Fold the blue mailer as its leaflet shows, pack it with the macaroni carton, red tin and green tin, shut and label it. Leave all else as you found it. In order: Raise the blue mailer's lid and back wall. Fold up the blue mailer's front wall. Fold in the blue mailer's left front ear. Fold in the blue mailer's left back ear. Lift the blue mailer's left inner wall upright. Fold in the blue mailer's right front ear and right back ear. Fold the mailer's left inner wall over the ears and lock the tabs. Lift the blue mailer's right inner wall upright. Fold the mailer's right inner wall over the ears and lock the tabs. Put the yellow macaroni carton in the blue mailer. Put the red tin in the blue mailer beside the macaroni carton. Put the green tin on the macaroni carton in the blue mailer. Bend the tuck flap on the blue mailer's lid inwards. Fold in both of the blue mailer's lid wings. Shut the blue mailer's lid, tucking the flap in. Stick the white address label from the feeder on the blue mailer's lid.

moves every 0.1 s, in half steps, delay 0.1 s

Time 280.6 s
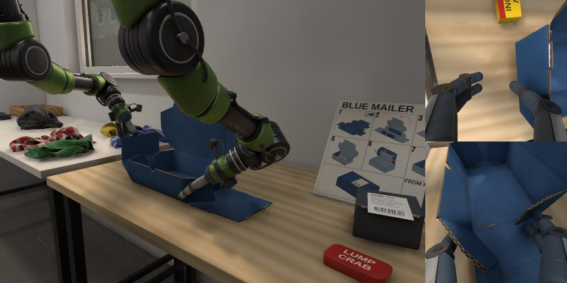C512 R494570441457564564579492561114t500433648i512569648m488560649e480484368 L426557511529596506561486422046t500532646i512469646m488469647e379488439

Rt500497499m500503499
Rt500498499
Ri500501500
Rt500499499
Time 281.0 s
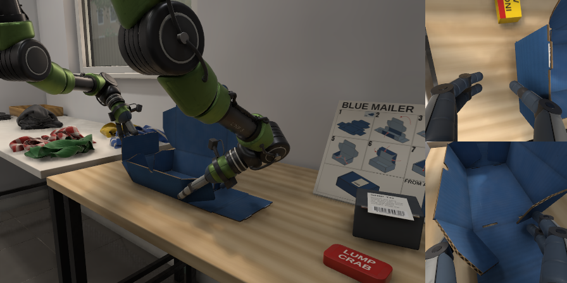C512 R494570441457564564579492561118t500431647i512569647m488562648e479484368 L426557511529596506561486422046t500532646i512469646m488469647e379488439

Rt500496499i500505499m500504500
Rt500492498i500507498m500515498
Rt500493498
Rt500497499i500502499m500507498
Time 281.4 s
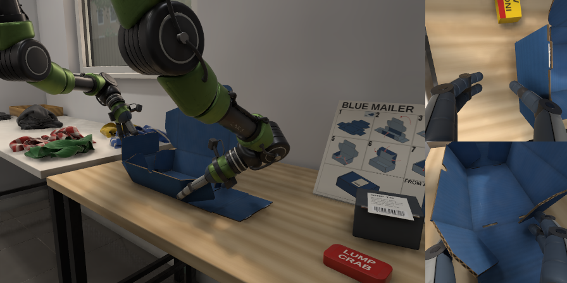C512 R494570441457564564579492561126t500426645i512574646m488568647e479484367 L426557511529596506561486422046t500532646i512469646m488469647e379488439

Rt500497499i500502499m500503499
Rt500498499m500502499
hold
hold
